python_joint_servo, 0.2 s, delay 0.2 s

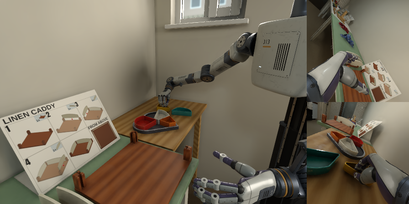R joints 16 53 8 33 103 -87 -93, 420 -595 32, 8 34 -94, 76 58 28, 0, tips 16 41 123, 23 55 125, 4 53 124, -13 50 122, -28 52 110. L joints -19 24 6 114 64 -10 55, 516 272 198, 67 -74 1, -74 -66 8, 96, tips 15 12 123, 21 -106 124, 4 -106 125, -13 -107 122, -28 -104 102. Torso joints 796. Base. Camera 700 582 494, -15 -93 -33, -99 16 -2
right.servo_j([0.272, 0.924, 0.138, 0.578, 1.794, -1.517, -1.619])
right.gripper.move(0.000)
right.move_thumb(0.016, 0.041, 0.123)
right.move_index(0.023, 0.055, 0.125)
right.move_middle(0.004, 0.053, 0.124)
right.move_ring(-0.013, 0.050, 0.122)
right.move_little(-0.028, 0.052, 0.110)
left.servo_j([-0.334, 0.416, 0.105, 1.998, 1.119, -0.181, 0.958])
left.gripper.move(0.096)
left.move_thumb(0.015, 0.012, 0.123)
left.move_index(0.021, -0.106, 0.124)
left.move_middle(0.004, -0.106, 0.125)
left.move_ring(-0.013, -0.107, 0.122)
left.move_little(-0.028, -0.104, 0.102)
torso.move(0.796)
base.move(0.000, 0.000, 0.000)

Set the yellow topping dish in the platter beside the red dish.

right.servo_j([0.071, 0.988, 0.220, 0.867, 1.901, -1.444, -1.419])
right.move_thumb(0.020, 0.074, 0.105)
right.move_index(0.019, 0.033, 0.115)
right.move_middle(0.005, 0.044, 0.120)
right.move_ring(-0.011, 0.044, 0.118)
right.move_little(-0.027, 0.051, 0.109)
left.servo_j([-0.334, 0.418, 0.104, 1.998, 1.120, -0.179, 0.958])
